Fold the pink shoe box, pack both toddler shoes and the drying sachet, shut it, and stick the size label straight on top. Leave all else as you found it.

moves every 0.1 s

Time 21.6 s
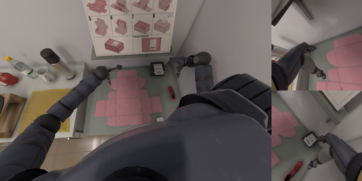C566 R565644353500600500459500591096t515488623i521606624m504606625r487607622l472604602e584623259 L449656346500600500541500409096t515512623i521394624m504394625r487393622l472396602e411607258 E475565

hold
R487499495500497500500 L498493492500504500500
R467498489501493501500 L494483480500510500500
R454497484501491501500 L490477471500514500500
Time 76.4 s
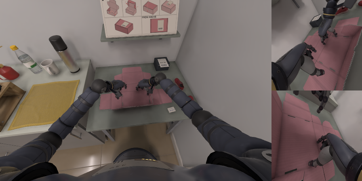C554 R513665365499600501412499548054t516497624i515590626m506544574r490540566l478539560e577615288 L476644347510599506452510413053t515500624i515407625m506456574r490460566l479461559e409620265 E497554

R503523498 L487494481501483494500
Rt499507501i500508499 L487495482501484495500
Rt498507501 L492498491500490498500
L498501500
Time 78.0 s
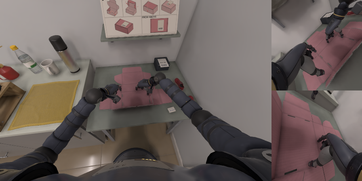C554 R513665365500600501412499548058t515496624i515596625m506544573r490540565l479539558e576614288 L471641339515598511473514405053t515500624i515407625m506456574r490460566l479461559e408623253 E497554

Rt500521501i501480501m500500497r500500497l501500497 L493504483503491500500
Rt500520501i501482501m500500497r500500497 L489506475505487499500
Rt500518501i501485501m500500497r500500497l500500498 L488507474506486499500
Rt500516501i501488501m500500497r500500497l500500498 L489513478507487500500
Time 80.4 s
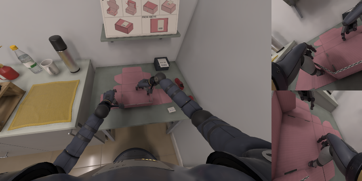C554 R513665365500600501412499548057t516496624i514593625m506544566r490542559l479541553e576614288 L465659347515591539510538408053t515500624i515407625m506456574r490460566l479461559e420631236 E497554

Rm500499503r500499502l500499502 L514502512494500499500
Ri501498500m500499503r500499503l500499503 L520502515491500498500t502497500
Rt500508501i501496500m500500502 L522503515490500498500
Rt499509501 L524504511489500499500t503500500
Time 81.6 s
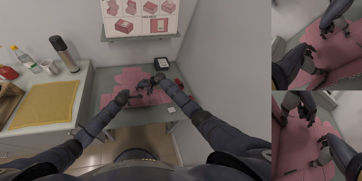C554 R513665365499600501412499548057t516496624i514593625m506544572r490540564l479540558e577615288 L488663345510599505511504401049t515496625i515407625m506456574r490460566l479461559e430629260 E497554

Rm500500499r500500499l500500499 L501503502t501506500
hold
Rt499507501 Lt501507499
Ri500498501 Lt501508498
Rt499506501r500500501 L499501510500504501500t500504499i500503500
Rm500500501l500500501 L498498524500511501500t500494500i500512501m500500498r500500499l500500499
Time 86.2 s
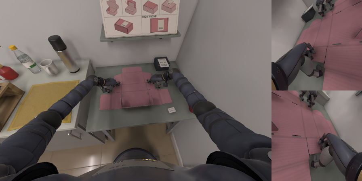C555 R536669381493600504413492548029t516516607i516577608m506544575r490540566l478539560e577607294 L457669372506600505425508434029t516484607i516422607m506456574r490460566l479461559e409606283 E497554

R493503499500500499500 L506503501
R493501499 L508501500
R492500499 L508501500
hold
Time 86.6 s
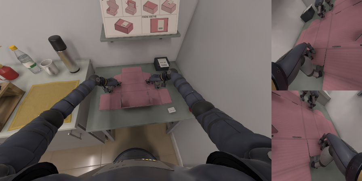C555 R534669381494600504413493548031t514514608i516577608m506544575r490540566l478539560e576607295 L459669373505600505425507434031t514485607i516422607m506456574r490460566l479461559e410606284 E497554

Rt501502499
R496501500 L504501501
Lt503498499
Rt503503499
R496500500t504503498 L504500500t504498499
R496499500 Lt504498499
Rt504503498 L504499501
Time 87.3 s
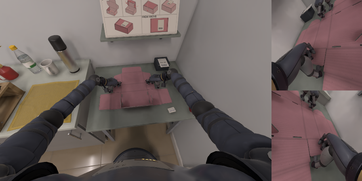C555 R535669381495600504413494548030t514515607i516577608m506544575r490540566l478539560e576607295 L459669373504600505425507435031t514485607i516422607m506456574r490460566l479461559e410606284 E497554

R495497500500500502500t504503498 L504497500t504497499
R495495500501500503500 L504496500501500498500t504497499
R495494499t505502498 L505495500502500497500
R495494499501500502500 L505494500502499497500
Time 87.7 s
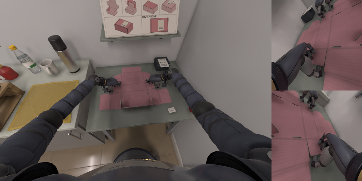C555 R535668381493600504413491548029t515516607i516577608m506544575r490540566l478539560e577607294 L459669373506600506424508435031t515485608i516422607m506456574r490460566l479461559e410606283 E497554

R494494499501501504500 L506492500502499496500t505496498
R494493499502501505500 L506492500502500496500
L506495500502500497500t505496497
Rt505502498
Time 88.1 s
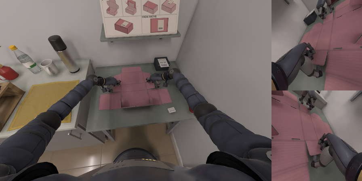C555 R534666381488599507413487548029t515516607i516577608m506544575r490540566l478539560e578608293 L459666373509599509425513435030t515485608i516422607m506456574r490460566l479461559e408607282 E497554

hold
hold
R492495499501500503500 L509494500502499498500
R490489498502500505500 L511489500503499496500
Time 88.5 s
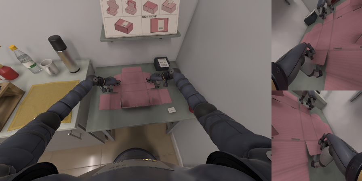C555 R534665381487599508413485548029t516516607i516577608m506544575r490540566l478539560e579608293 L459665373510599510425514435029t515484607i516422607m506456574r490460566l479461559e407607281 E497554

R487486498502500506500t504501498 L514486501503500495500
R485487498502500506500 L516486501503500494500t505498498
R482488497502501505500 L520486502504500494500
R479490497502501506500 L523489502504500495500
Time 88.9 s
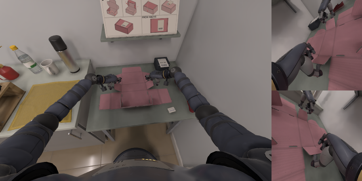C554 R530657381480597512415477547027t516518606i516577608m506544575r490540566l478539560e580610292 L463657374517597516426523436028t517482606i516422607m506456574r490460566l479461559e406607281 E497554

R476493497502500506500t504499499 L526493502503499495500
R474496497502501506500 L527497502503499495500t503502500
R473499498502503505500t502496500 L527500503503497496500
R473503498502506503500 L526503503502494498500t501505501
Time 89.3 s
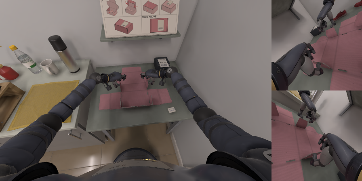C555 R519652380473595515417469547026t519520605i516577608m506544575r490540566l478539560e578612289 L474652375523595521429531436025t519479605i516422607m506456574r490460566l479461559e409609281 E497554

R475508498501510501500t500495501 L525508504501490499500t500506501
R477514499500513501500t499495501 L523511505501487499500t499505501
R481517500501515501500t498496500 L519516504501485499500t498504500
R487520501501516500500t498497500 L513521503501484500500t498503500
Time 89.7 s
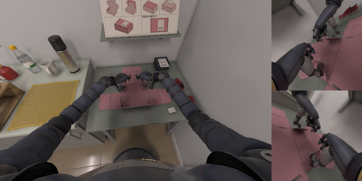C555 R510657379475595521428468561030t518515607i516577608m506544575r490540566l478539560e572617284 L484657377520595525442532425030t519485607i516422607m506456574r490460566l479461559e418614279 E497554

R494523501501515500500t498498499 L505524503501485500500t498502499
R498524502501513500500t498499499 L500524502501487500500t498501499
R500516501500508500500 L499516501500492500500t498500499
R502502500500501500500t499500499 L498503500500498501500
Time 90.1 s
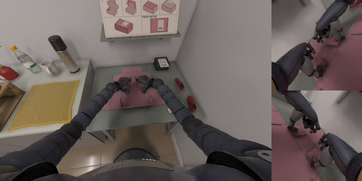C555 R508665381479595525440468573030t516515607i516577608m506544575r490540566l478539560e567621280 L485665378516595529457533416030t516485607i516422607m506456574r490460566l479461559e428620275 E497554

R509485500499493499500 L491486499499506502500
R518468501499487498500 L483469497498513501500
R527466501498485497500t500500499 L473466495497516502500t500500499
R534474499496485497500t500501500 L466474491496515503500
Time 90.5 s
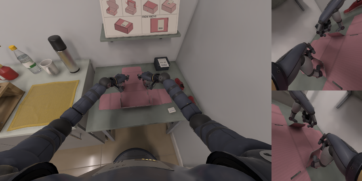C555 R515656380479596520429471564030t516515607i516577608m506544575r490540566l478539560e576616284 L478656376516596524444529423030t515485607i516422607m506456574r490460566l479461559e415613278 E497554

R540484494496487497500 L462484485496513503500t501499500
R543493489497489496500 L461492479496511503500
R544498485497491496500 L461498475496509503500
R544500483497493496500 L460501473496507503500
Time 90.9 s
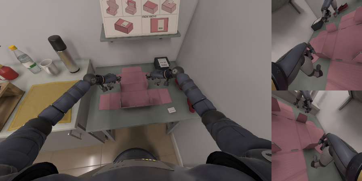C555 R534651375482598512417478552029t516516607i516577608m506544575r490540566l478539560e588611284 L461652367515598516430521431029t516484607i516422607m506456574r490460566l479461559e399606274 E497554

R544503482497493496500 L460502473496507503500
R544504482497493496500 L461503473496507503500e472486481
R540509482498494496500 L465508473497507503500
R536516480498494496500 L470516472497507503500
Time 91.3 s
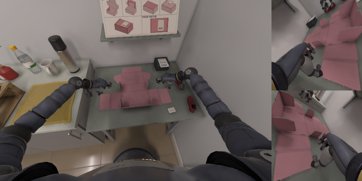C555 R553654367487599507412485544029t516516607i516577608m506544575r490540566l478539560e598609279 L444654355511599510423515438029t516484607i516422607m506456574r490460566l479461559e387602265 E497554

R531523477497493496500 L475523471496506503500
R526526478498494496500 L479526473497506504500
R515517486 L488517483
R505506495499499499500 L496506495499501501500
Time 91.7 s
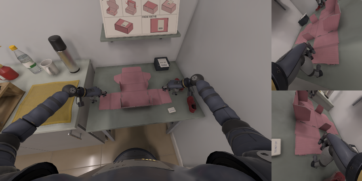C555 R564663358491600504408491538029t516516607i516577608m506544575r490540566l478539560e603609274 L435663345507600506418509444029t516484607i516422607m506456574r490460566l479461559e383601258 E497554

hold
hold
hold
hold
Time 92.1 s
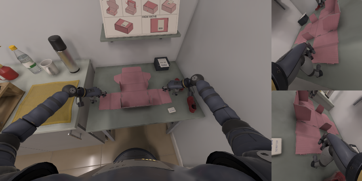C555 R564663358492600503408491537029t516516607i516577608m506544575r490540566l478539560e603609274 L435663345507600505418508444029t516484607i516422607m506456574r490460566l479461559e383601259 E497554

R500499500 L501499499
R500499500
hold
hold
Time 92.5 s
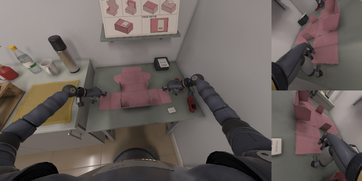C555 R564663358492600503408491537029t516516607i516577608m506544575r490540566l478539560e603609274 L435663344507600505418508444029t516484607i516422607m506456574r490460566l479461559e383601259 E497554

R498506500 L500506500
R497512499500500499500 L500512500
R496514499 L501514500499500501500
R496513500499500499500 L501513500
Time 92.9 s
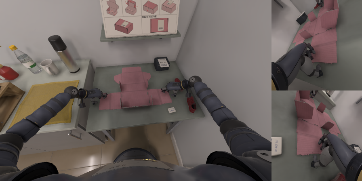C555 R563668358493600503407492537029t516516607i516577608m506544575r490540566l478539560e601610274 L435668344506600504417507444029t516484607i516422607m506456574r490460566l479461559e385603259 E497554

R495508500 L503508501
R494503500 L505503501
R493500499 L508500501
R492500498 L509500500
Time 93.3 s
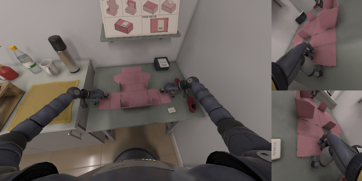C555 R560669358493600502407493537030t515515607i516577608m506544575r490540566l478539560e600611275 L437670345506600504417507444030t516484607i516422607m506456574r490460566l479461559e386604260 E497554

R494500499
Rt502501499 Lt501499499
Rt503502499
hold
L504500501t502498499
R496500499t503503498 L504499501
R496499499 Lt503498499
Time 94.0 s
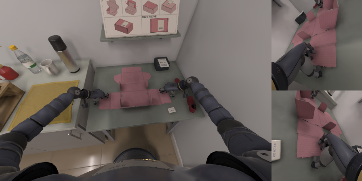C555 R560669358494600502407493537031t514515608i516577608m506544575r490540566l478539560e599611275 L438669345505600504417507444031t515485607i516422607m506456574r490460566l479461559e386604260 E497554

Rt504504498 L504498500
R496497500501500501500 L504497500t503497498
R496496500501500502500 L504496500501500498500
R496495499501500503500 L504494500502500497500
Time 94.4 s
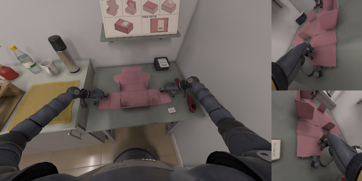C555 R560668358492600503407492537030t515516607i516577608m506544575r490540566l478539560e600611274 L437668345506600505417508444030t515485607i516422607m506456574r490460566l479461559e386604260 E497554

R496495499501501503500t503503498 L505494500502500497500t504496498
R495494499501501504500 L505493500502499496500
R495493499501500504500t504503497 L506493499502499496500
R495496499501500503500
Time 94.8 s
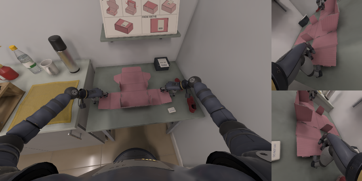C555 R560666358488599505408487537029t516516607i516577608m506544575r490540566l478539560e601611273 L438666345510599508418513444030t515484607i516422607m506456574r490460566l479461559e385603258 E497554

R494499499 L505498500t504497497
hold
hold
L506500500
R493499499 L507499500
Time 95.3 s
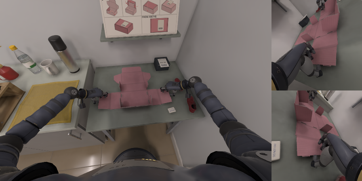C555 R560665358488599506408487537029t516517607i516577608m506544575r490540566l478539560e601611273 L437666345510599508418513444029t516483607i516422607m506456574r490460566l479461559e385603258 E497554

R492494499500502502500 L508494501500499498500
R489489499500503503500 L510488501501497496500
R487486499500504504500 L513484502501496496500
R484485499500504505500 L516484502501495496500
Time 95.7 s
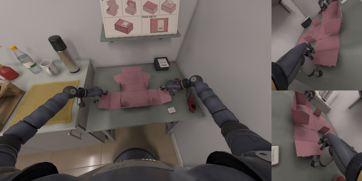C555 R559660359486599507410484540029t516517607i516577608m506544575r490540566l478539560e602611272 L439661346513599509420516442029t516483607i516422607m506456574r490460566l479461559e383602258 E497554

R480485499500505506500e503502494 L520484503502494495500t504498498
R477485499500506507500 L524485503502494494500
R475488499501507506500t503500499 L525487504502494494500
R478491499501506505500 L523490504502494494500t503501499
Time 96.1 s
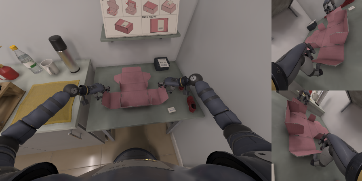C554 R551652359479597510415477547026t518520605i516577608m506544575r490540566l478539560e604611270 L446652347519597514426523436026t518480605i516422607m506456574r490460566l479461559e383602258 E497554

R486495499501504504500t501497500 L514495502t501503500e501501499
R496498500t500497500 L504499500
R509496501t500497500 L490497499t499504500
R519491502t499497500 L480491498500499500500t499503500
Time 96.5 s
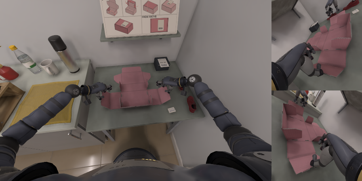C555 R549649358476596511417474549028t518517606i516577608m506544575r490540566l478539560e604611268 L448650347521597515429526434028t519482606i516422607m506456574r490460566l479461559e382601256 E497554

R520482502t498498500 L480481498t498502500
R515477501t498499500 L486477497t498501500
R508484501 L493485499
Rt499500500 L498495500
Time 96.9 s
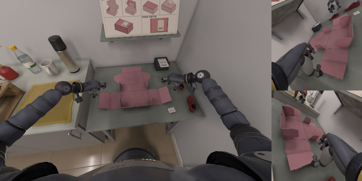C555 R556642359476596511417474549029t517516607i516577608m506544575r490540566l478539560e608608268 L442642346521597516430526434029t516484607i516422607m506456574r490460566l479461559e378597254 E497554

hold
hold
hold
Lt500502504i500497506m500500504r500500501
